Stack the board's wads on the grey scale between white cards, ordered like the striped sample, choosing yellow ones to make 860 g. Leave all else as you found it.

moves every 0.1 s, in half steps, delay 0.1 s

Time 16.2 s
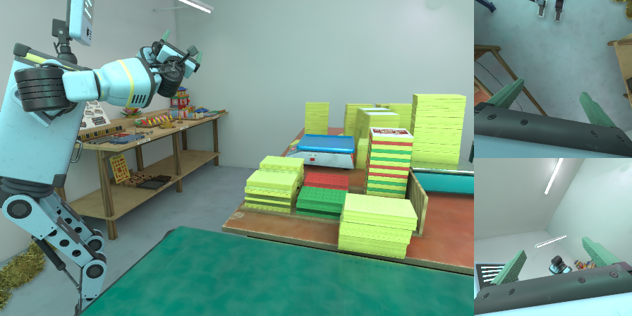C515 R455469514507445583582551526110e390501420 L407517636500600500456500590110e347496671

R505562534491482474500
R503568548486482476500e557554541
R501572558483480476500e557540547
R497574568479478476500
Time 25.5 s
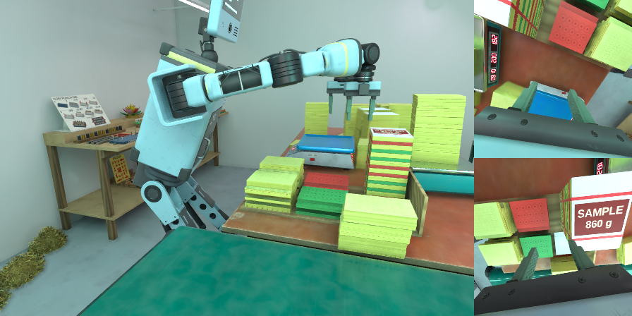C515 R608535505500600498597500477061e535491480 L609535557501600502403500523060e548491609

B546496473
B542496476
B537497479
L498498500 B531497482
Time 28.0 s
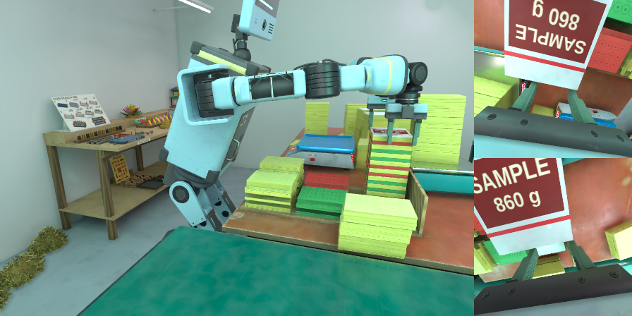C515 R631552482499600498594500466061e558500461 L638549532501600502406500535060e590498592

R506500520 L492500482
R506500516 L492500482
R506500518 L494500482498500502500
R504498518 L494498482
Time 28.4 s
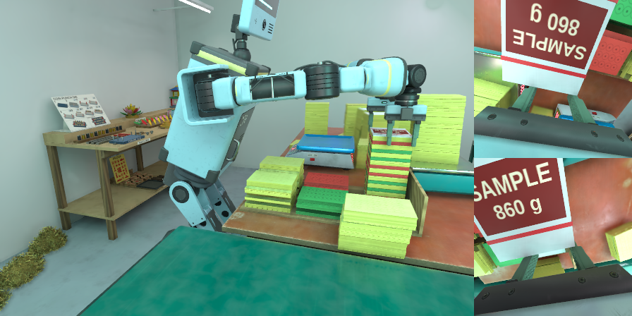C515 R632553483499600497594500466061e559501464 L637550531501600503406500534060e590498590

R500484516 L492484482
R494466514502502500500 L486466478496504500500
R478446504502506500500 L475446469496506500500
R460436493504508498500 L457436459496508500500
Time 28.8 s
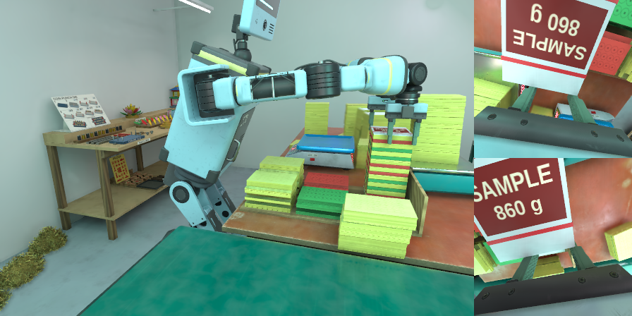C515 R632551483499600497594500466060e559499463 L637549530501600504406499534060e589497589

R448432481504508498500 L445434447496508500500
R441434475504508500500 L439436441496508500500
R439438475504508500500 L437438441496508500500
R439438475502508500500 L435438441496508500500
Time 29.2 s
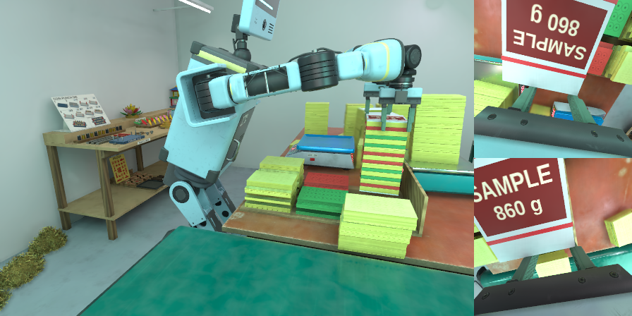C515 R621538476500600497593499462060e551492449 L628535523501600504407499538060e587490586

R439438475502508500500 L435440441496508500500
R439438473 L433442441
R441442475504506500500 L433446441496506500500
R446448479502506500500 L439452445496506500500
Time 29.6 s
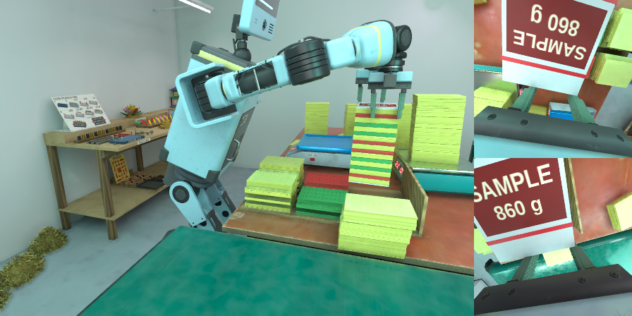C515 R608526467500600497591499459060e541487436 L616523514501600504409499541060e583484580

R468466493 L459468461
L478486478
hold
R504494518
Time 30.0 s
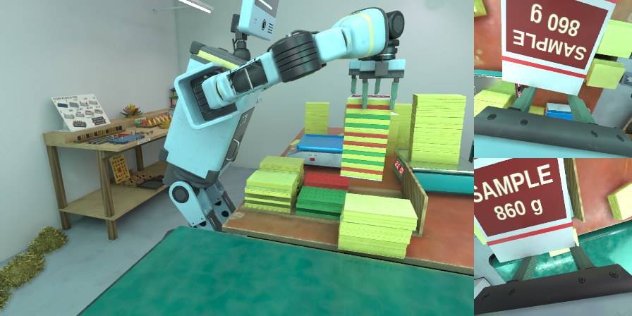C515 R600520462500600497591499458060e535485430 L609517508501600504409499542060e579481575

R502494516504504500500
hold
hold
B499499498
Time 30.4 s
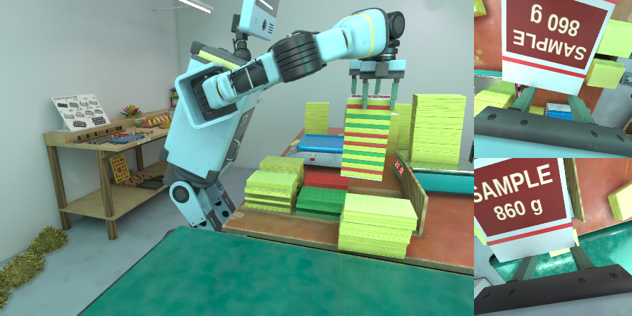C515 R600520462499600497591499458060e535485430 L609517509501600504410499543060e579481575

B499498495
B499497492
L488494482 B498497489
B498496487
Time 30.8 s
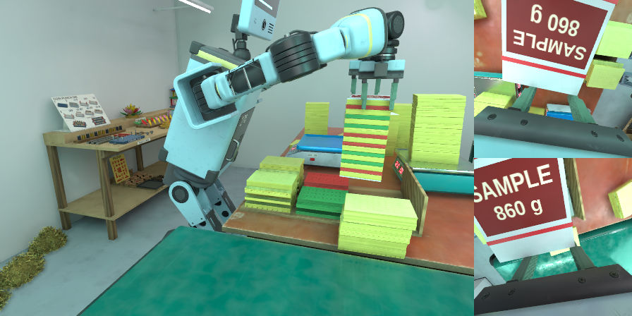C515 R598520460499600497590499456060e532485429 L608517506501600504410499544060e579481573

B498495486
R502492516 B498495485
B497495484
B497495484
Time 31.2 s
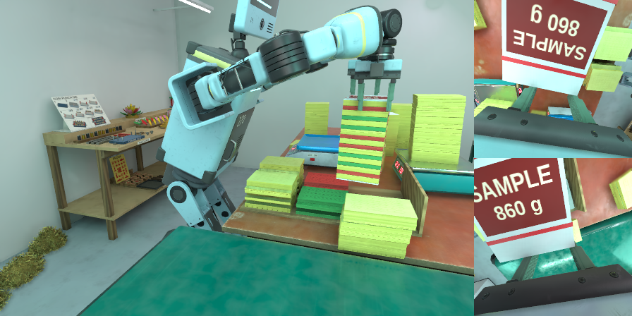C515 R593520453499600497588499453060e526485425 L605517499501600504412499548060e578481567

B498495484
B498495484
B498495485
B498495487
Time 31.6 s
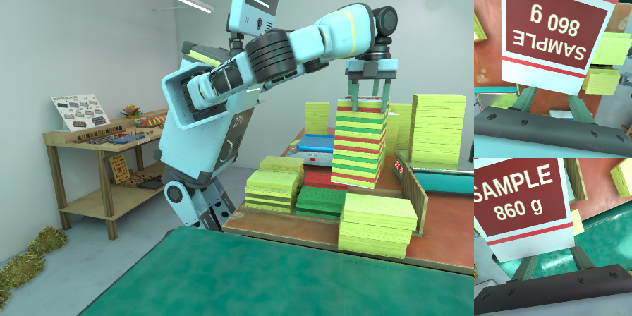C515 R586520446499600497586499448060e517485421 L600517491501600504415499552060e577481561

B498496489
B498497491
B499498494
B500499497
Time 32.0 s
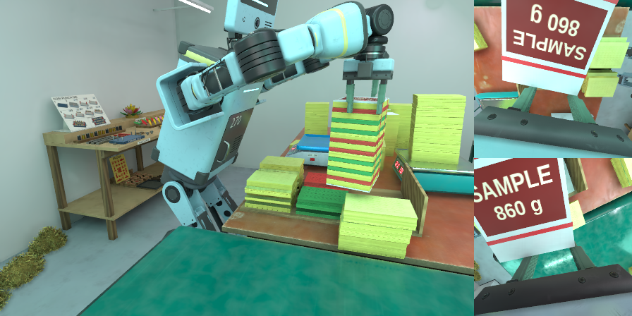C515 R581520441499600497584499445060e511485419 L596517485501600504417499555060e576481556

B500500498
B500500498
B499499496
B499497493
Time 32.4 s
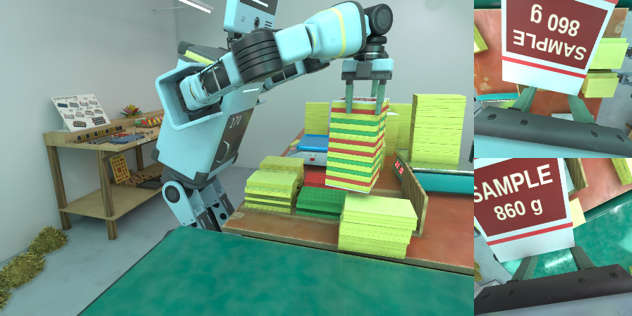C515 R580520440499600497583499444060e510485418 L596517484501600504417499556060e576481555

B498496490
B498496488
B498496487
B498495486
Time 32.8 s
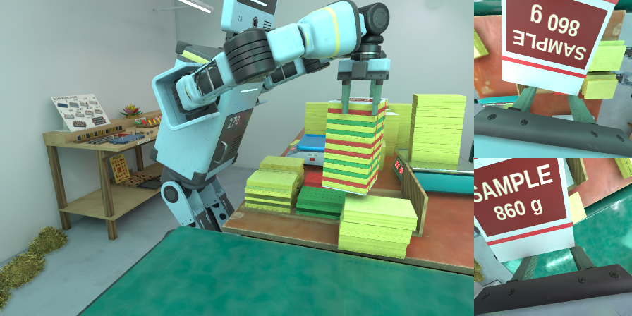C515 R576520436499600497582499442060e505485416 L593517480501600504419499558060e575481551

B498495484
B497495483
B497494483
B498494484
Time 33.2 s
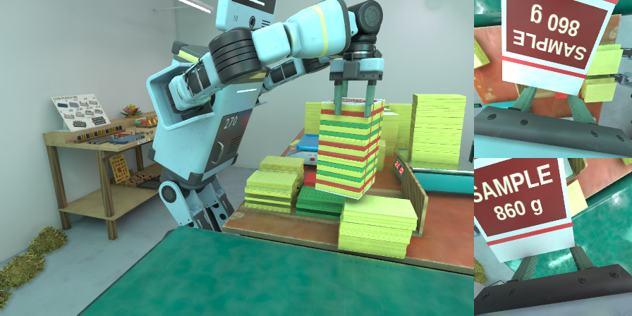C515 R568520430499600497579499438060e497485413 L588517473501600504421499562060e573481545

B498495485
B498496487
B498496489
B498497491
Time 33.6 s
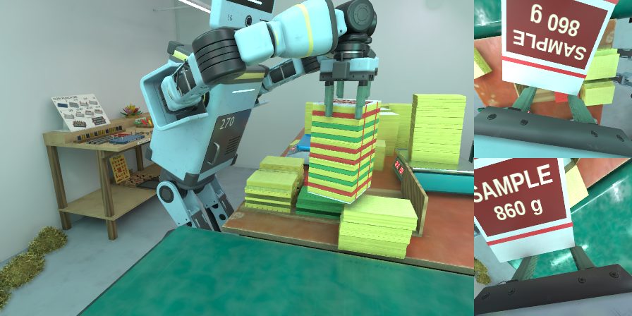C515 R562520424499600498576499435060e489485411 L583517467501600504424499565060e571481538

B499498492
B500499495
hold
B500499499
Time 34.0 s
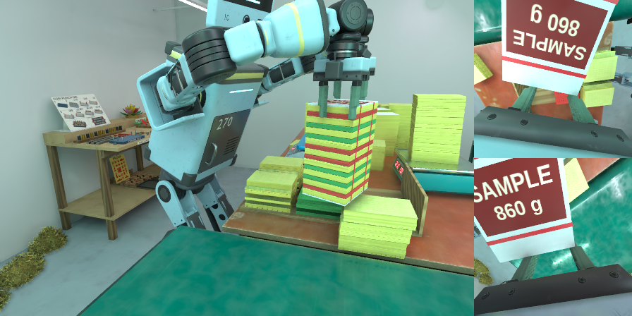C515 R557520421499600498574499433060e485485410 L579517463502600504426499567060e570481535

B499498496
B499498493
B498497491
B498496489
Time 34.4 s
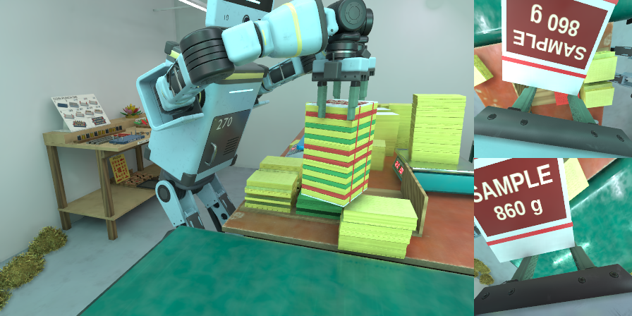C515 R555520420499600497573499432060e483485409 L578517461502600504427499568060e570481534

B498496487
B498495486
B498495484
B498495484
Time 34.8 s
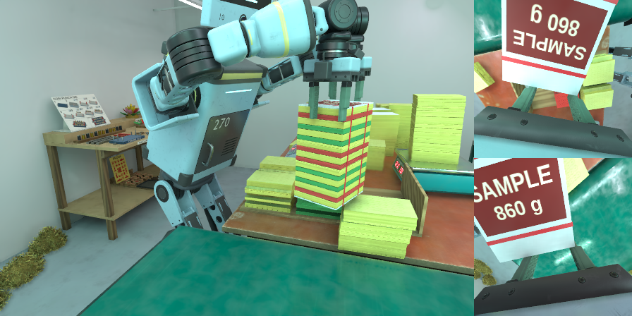C515 R549520416498600498571499429060e477485408 L573517456502600503429499571060e568481529

B497495484
B497494484
B498495484
B498495486
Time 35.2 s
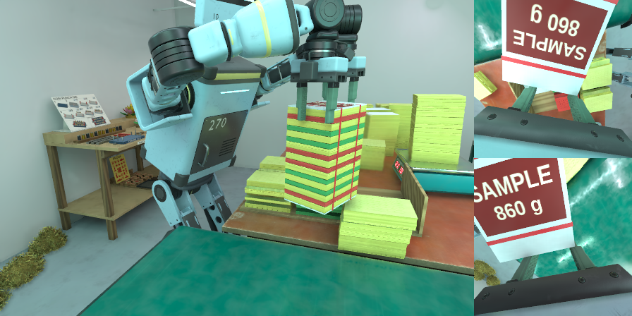C515 R540520410498600498567499426060e468485406 L567517450502600503433499574060e565481523

B498496488
B498497490
B499498492
B499498495
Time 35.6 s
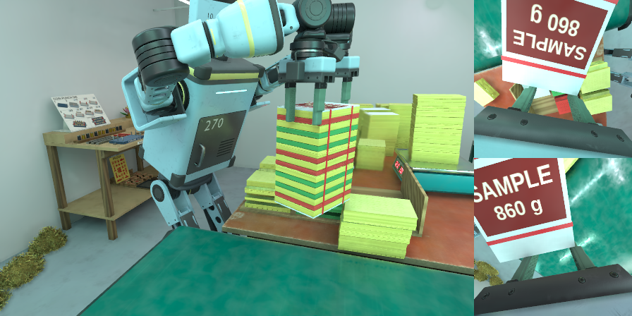C515 R533520407498600498564499423060e461485405 L561517445502600503436499577060e562481518

hold
B500499499
B500499497
B499498494
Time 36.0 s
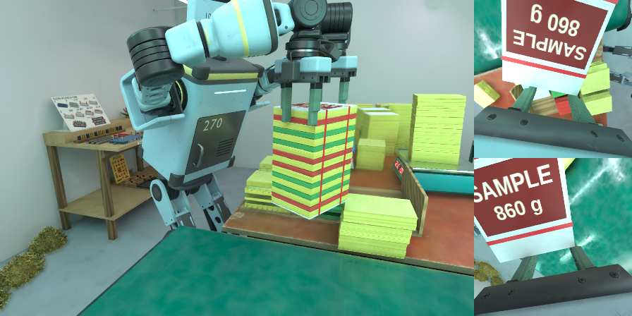C515 R532520406498600498564499423060e459485405 L560517444502600503437499577060e561481517

B499498491
B498497489
B498496487
B498495486
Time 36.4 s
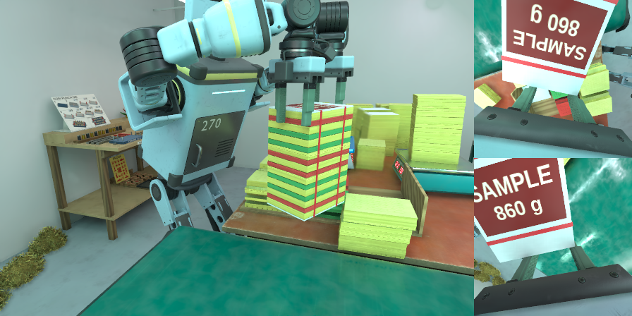C515 R527520404498600498562499421060e454485405 L556517441502600503439499579060e560481514

B498494485
B497494484
B497495483
B498495484
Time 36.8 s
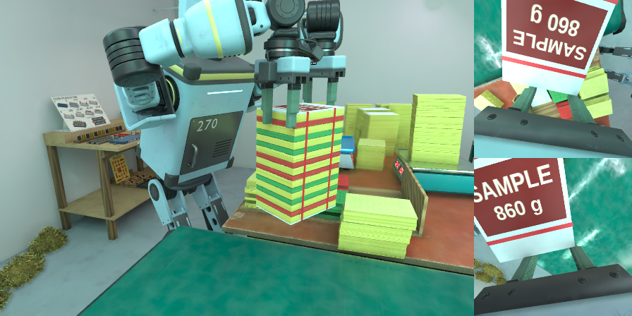C515 R519520400498600498558499418060e446485404 L550517435502600503442499582060e556481508

B498495485
B498495486
B498496487
B498497489
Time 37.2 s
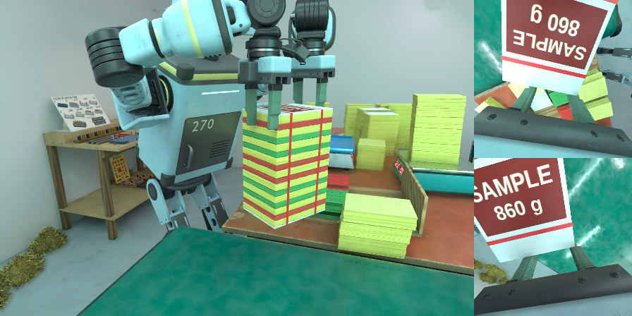C515 R510520396498600498554499416060e437485404 L542517430502600503446499584060e553481503

B499497492
B499498495
B499499497
hold
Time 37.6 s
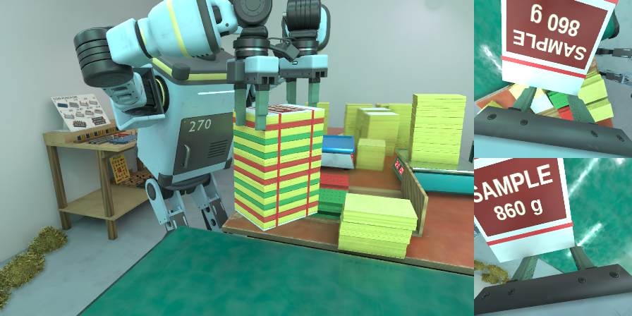C515 R505520394498600498552499414060e433485404 L538517428503600503449499586060e550481500

B500499497
B500498495
B499497492
B498497490
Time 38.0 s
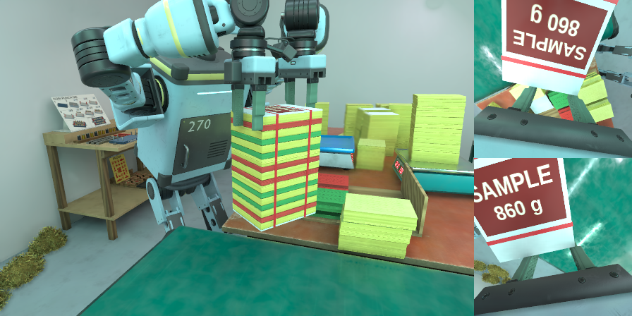C515 R503520394498600498551499414060e431485404 L537517427503600503449499586060e550481499

B498496487
B498495486
B498495485
B497495484
